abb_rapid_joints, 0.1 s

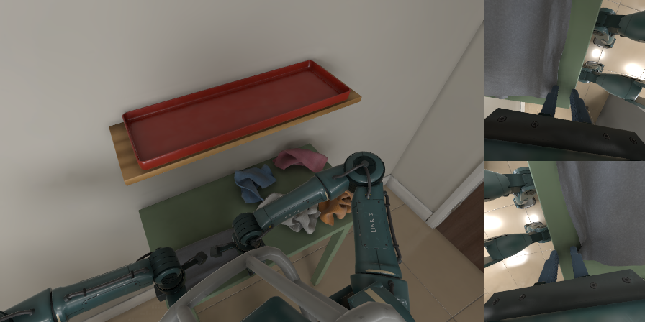R joints 108 34 -113 124 -82 72 -5, 335 -105 17, -5 0 -100, 100 1 -5, 24. L joints 102 34 -107 123 96 -77 -3, 335 98 17, -5 1 -100, -100 0 5, 24. Torso joints 250. Base. Camera 53 44 836, 60 -29 -75, -44 -90 -1
T_ROB_R: MoveAbsJ [107.6,34.3,-112.9,124.4,-82.0,71.7,-5.0], vmax, fine, tool0;
T_ROB_R: g_MoveTo 24.0;
T_ROB_L: MoveAbsJ [101.9,34.2,-106.8,123.4,95.8,-76.8,-3.3], vmax, fine, tool0;
T_ROB_L: g_MoveTo 23.9;
Set_torso [250.2];
Set_base [0.0,0.0,0.0];

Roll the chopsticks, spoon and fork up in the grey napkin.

T_ROB_R: MoveAbsJ [109.6,34.7,-111.5,125.9,-80.6,72.7,-4.0], vmax, fine, tool0;
T_ROB_R: g_MoveTo 58.3;
T_ROB_L: MoveAbsJ [104.3,34.4,-106.2,124.9,97.1,-76.8,-2.2], vmax, fine, tool0;
T_ROB_L: g_MoveTo 58.2;
Set_base [-0.2,0.0,0.0];
